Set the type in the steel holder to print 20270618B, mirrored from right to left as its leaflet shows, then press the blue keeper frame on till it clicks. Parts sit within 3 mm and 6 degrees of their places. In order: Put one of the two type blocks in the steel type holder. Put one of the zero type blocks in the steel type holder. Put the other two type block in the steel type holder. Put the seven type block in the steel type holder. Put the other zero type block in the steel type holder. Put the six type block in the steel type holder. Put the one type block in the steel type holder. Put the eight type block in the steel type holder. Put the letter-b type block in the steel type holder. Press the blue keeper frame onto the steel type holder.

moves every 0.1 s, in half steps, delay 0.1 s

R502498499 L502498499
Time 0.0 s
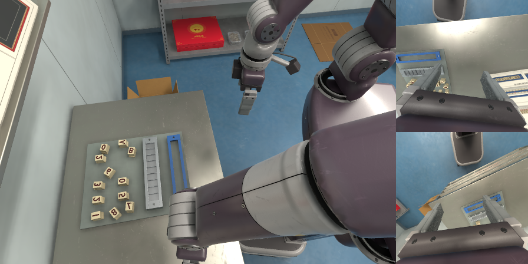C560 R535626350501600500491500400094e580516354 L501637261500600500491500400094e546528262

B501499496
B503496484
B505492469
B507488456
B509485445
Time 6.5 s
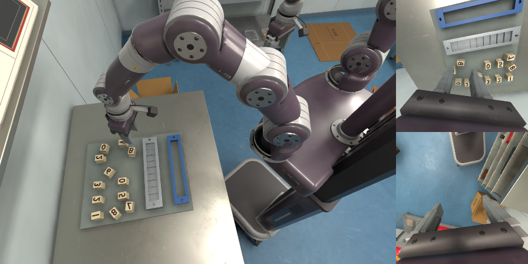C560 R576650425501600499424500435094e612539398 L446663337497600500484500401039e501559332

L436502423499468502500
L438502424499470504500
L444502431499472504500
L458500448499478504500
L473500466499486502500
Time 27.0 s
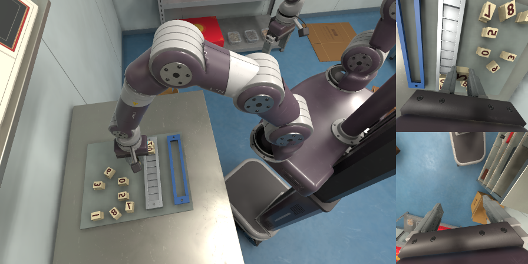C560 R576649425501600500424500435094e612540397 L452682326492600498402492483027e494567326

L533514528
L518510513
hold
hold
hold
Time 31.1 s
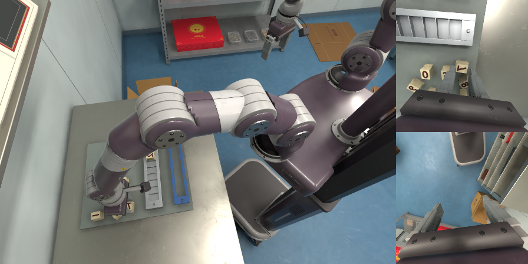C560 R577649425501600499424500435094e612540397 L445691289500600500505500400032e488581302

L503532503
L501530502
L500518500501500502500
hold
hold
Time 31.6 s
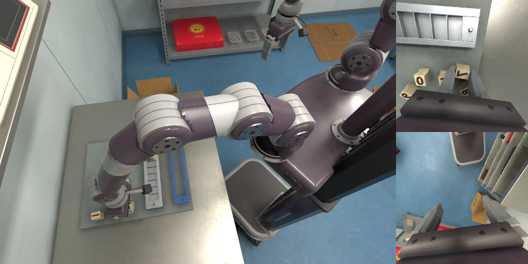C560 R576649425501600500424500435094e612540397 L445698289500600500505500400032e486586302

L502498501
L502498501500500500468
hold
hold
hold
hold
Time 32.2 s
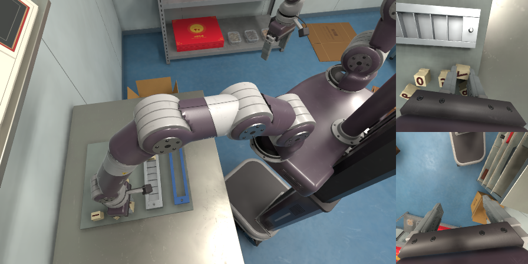C560 R576649425501600500424500435094e612540397 L445698289500600500505500400027e486586302

hold
L502486499
L502472499
L502456499
L504446501500498500500
L507454510500488500500
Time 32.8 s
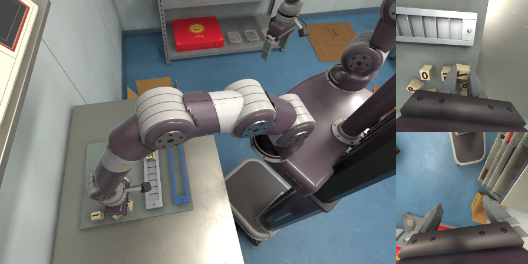C560 R576649425501600500424500435094e612540397 L445691289499600500505500400027e488582303

L511470522500474500500
L517478537502454499500
L523480550502436499500
L525484557502428499500
L528486561502424499500
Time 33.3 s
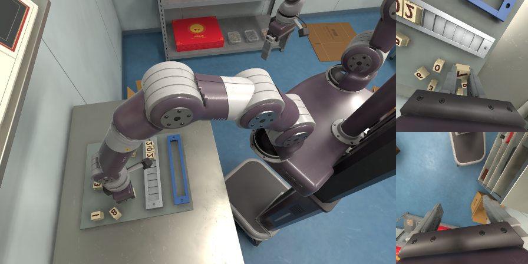C560 R576649425501600500424500435094e612540397 L449684299499600500545500411027e491573308

L528490561502420499500
L528494561502420499500
L528498561502422499500
L528500561502422499500
L526502559502424499500
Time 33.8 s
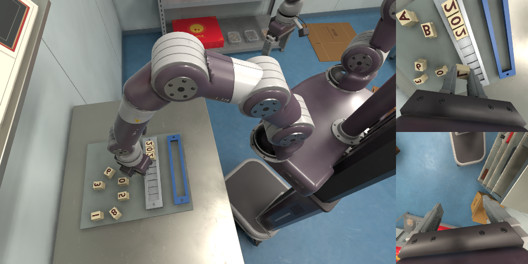C560 R576649425501600500424500435094e612540397 L456682316499600500594501466027e494568318

L524506553502430499500
L520512540502446499500
L514514527500464500500
L508508514500482500500
hold
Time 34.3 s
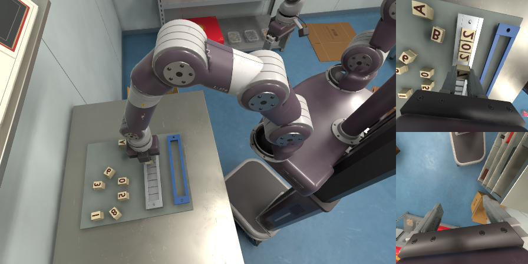C560 R576649425501600500424500435094e612540397 L461685327500600500599500516027e495568326

hold
hold
L502514499
L502528499
L502530499
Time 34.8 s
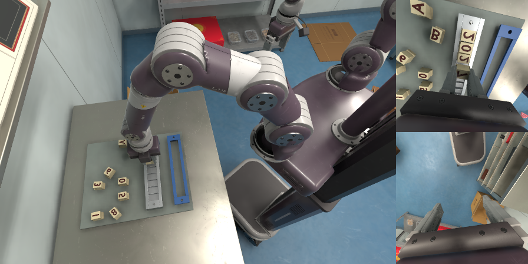C560 R577649425501600499424500435094e612540397 L460688327500600500599500517027e494569326

L502522499
L502518499
L504514499
L504508499
hold
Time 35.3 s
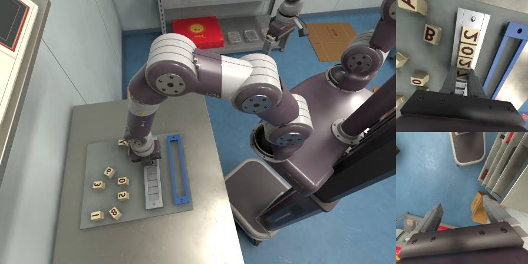C560 R576649425501600499424500435094e612540397 L460694327500600500599500517027e491574326

hold
L502498499500500500513
hold
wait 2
L504496501
L504488501
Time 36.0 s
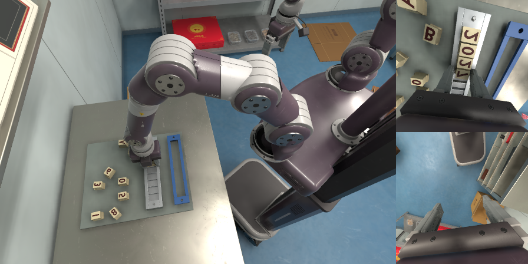C560 R576649425501600499424500435094e612540397 L460694327500600500599500517040e490575326

L502478499
L502470499
L499468498
L489472491
L475480480500502500500
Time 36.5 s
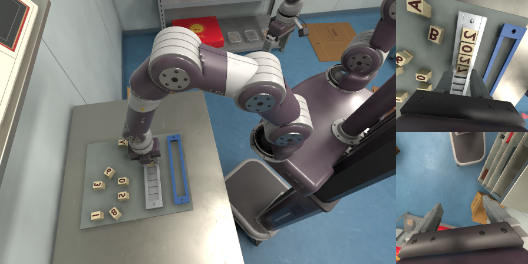C560 R576649425501600499424500435094e612540397 L460689327500600500599500517040e493570326

L452490464
L434498451500504500500
L426508446
L429514448500502500500
L445518460499502502500
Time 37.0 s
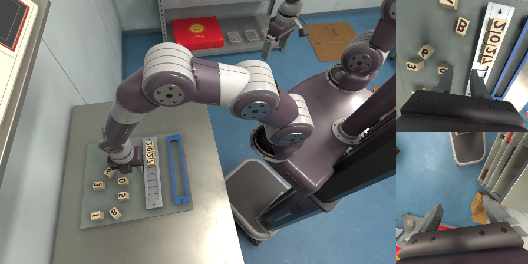C560 R576649425501600499424500435094e612540397 L446687317500600501599499514040e488576319

L466518475499502502500
L486510487
L497502497
hold
hold
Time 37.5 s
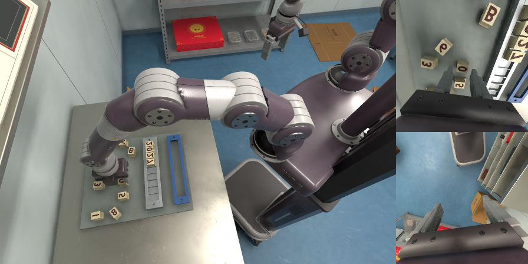C560 R576649425501600499424500435094e612540397 L436691310500600500599500513040e484584315

L502514499
L502530499
L502530499
L504518499
L504506501
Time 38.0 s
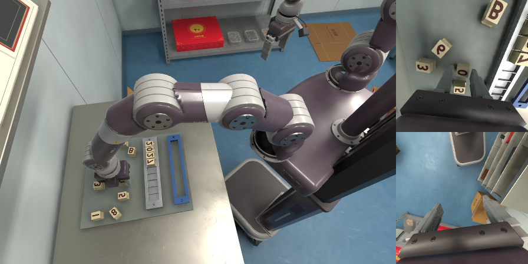C560 R576649425501600499424500435094e612540397 L436696310500600500599500513040e483588315

L502500501
hold
L502498499500500500460
hold
hold
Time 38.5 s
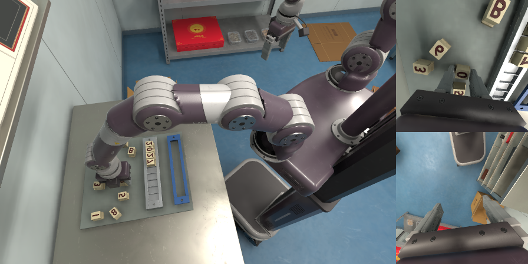C560 R577649425501600499424500435094e612540397 L436698310500600500599500513027e482589315

hold
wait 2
L502486499
L502472499
L504454499
L506444500
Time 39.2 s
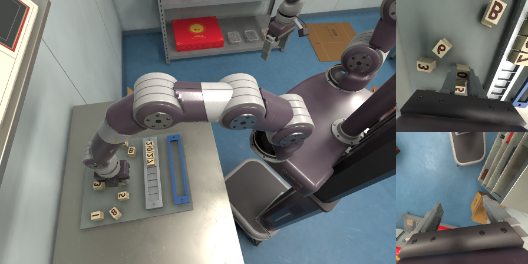C560 R576649425501600499424500435094e612540397 L436694310500600500599500513027e483587315

L516448506
L533462513
L555472524500498500500
L573478531500496500500
L580488533
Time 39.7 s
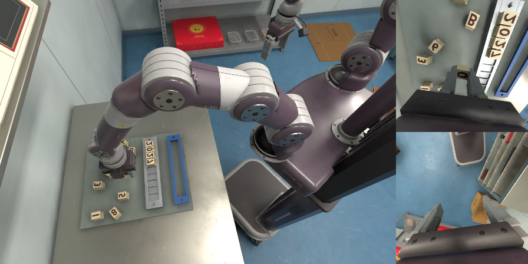C560 R576649425501600500424500435094e612540397 L445683314499600500599501514027e489574317

L580498533501498498500
L564510525501496498500
L542520517
L521514508
hold
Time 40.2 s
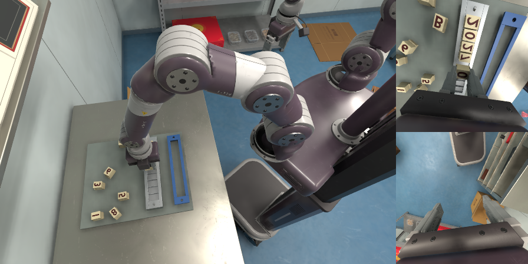C560 R577649425501600499424500435094e612540397 L461685321500600500599500517027e495567322

hold
hold
L504514499
L502530499
L502530499
L502524499
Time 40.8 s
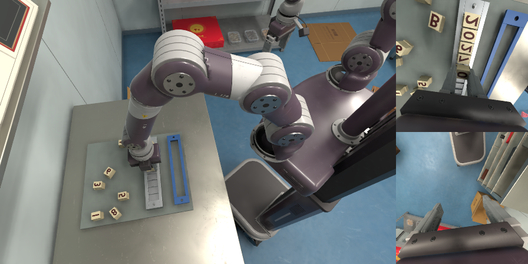C560 R577649425501600499424500435094e612540397 L461689321500600500599500517027e493570322

L502518499
L504514501
L504508501
hold
hold
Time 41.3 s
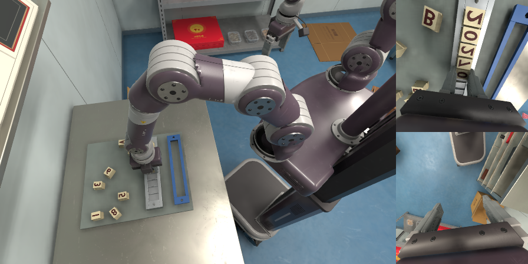C560 R577649425501600499424500435094e612540397 L461694321500600500599500517027e491574322

hold
L502500499500500500513
hold
hold
hold
L502492501
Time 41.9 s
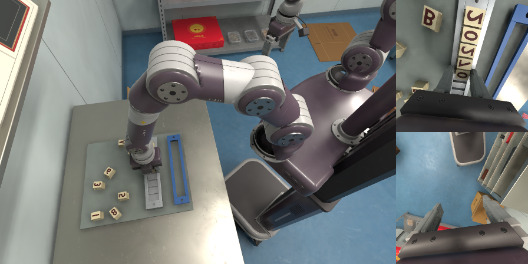C560 R576649425501600499424500435094e612540397 L461695321500600500599500517040e491575322

L504482501
L504472499
L502466499
L494470500500494500500
L479478500500484500500
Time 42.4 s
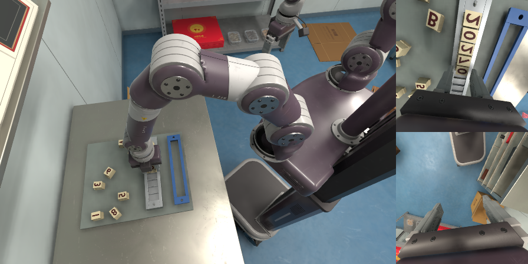C560 R576649425501600499424500435094e612540397 L461690321500600500599500517040e493571322

L456486498500468500500
L432492497500452500500
L415496495500440500500
L409502495500434500500
L409508495499434502500
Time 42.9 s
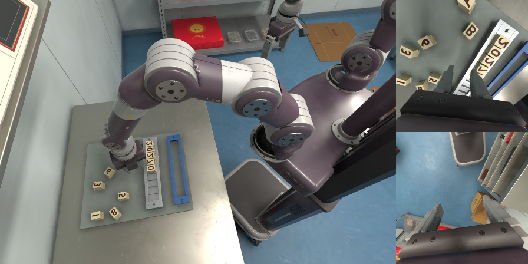C560 R577649425501600499424500435094e612540397 L447686320501600500586499550040e489575321

L412512497499436502500
L427514498501446502500
L449516498501462502500
L470512498499478504500
L489504499
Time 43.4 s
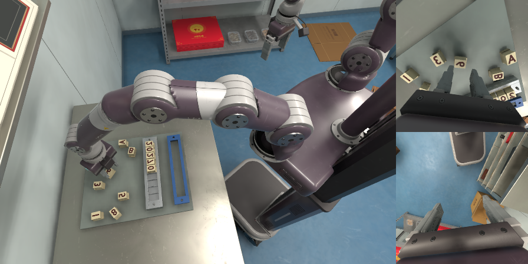C560 R576649425501600499424500435094e612540397 L425690319501600500548499587040e480592321

hold
hold
L502498499500500500500
hold
hold
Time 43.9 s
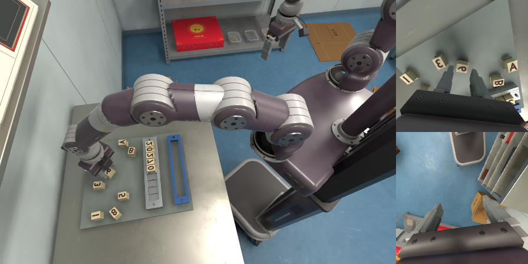C560 R577649425501600499424500435094e612540397 L423691319500600500545500589040e480594321

L502514499
L502530499
L502530499
L502520499
hold
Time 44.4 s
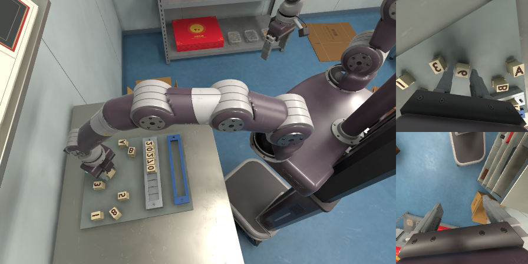C560 R576649425501600499424500435094e612540397 L423696319500600500545500589040e479598321

hold
L504498501
L504498501500500500460
hold
hold
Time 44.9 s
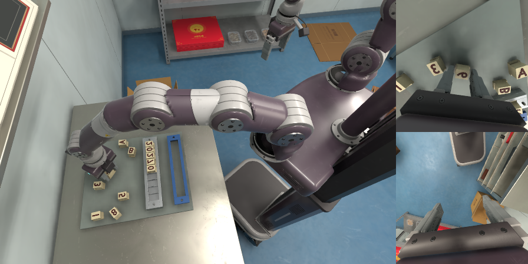C560 R577649425501600499424500435094e612540397 L423698319500600500545500589027e479599321

hold
hold
hold
L502486499
L502472499
L502454499
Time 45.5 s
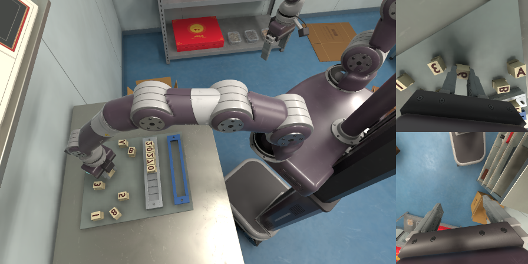C560 R576649425501600499424500435094e612540397 L423696319500600500545500589027e479598321

L506444500500502500500
L518450499500510500500
L536464496500522500500
L562474492500540500500
L585478490499556498500
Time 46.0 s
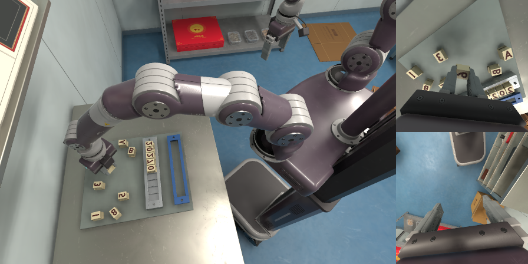C560 R576649425501600499424500435094e612540397 L428685319499600500556501583027e482586321

L597484489499564498500
L600490487499566498500
L599498488499566498500
L591506490499560498500
L571514492499546498500
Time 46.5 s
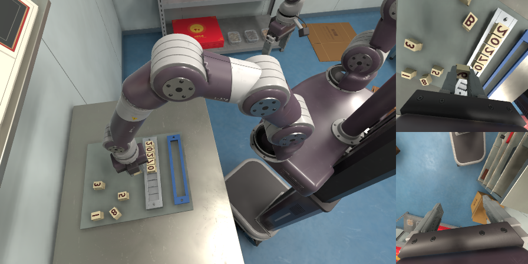C560 R577649425501600499424500435094e612540397 L454683316499600500593501536027e494569319

L548518494499532498500
L524510497499516498500
L508502500
hold
hold
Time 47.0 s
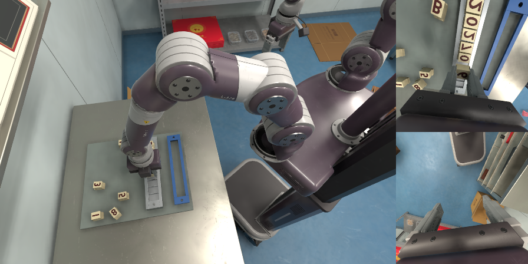C560 R576649425501600500424500435094e612540397 L462686315500600500599500517027e496568318

L502514501
L504530501
L502530499
L500522500
L502518499
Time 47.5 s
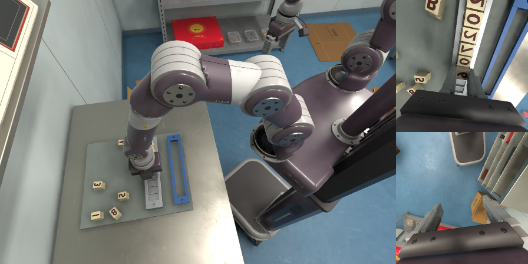C560 R576649425501600499424500435094e612540397 L462691315500600500599500517027e493572318

L504516501
hold
hold
L502500499502500499500
hold
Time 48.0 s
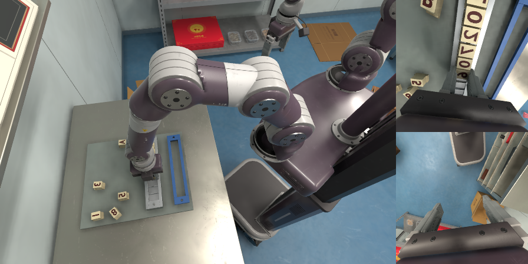C560 R577649425501600500424500435094e612540397 L463694315500600500599500517027e492574318

hold
L502500499498500501513
hold
hold
hold
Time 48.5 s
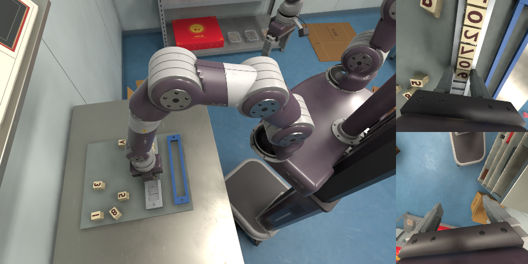C560 R576649425501600499424500435094e612540397 L462695315500600500599500517040e492574318

L504496501
L504486501
L502478499
L502470499
L499466498
L488472489
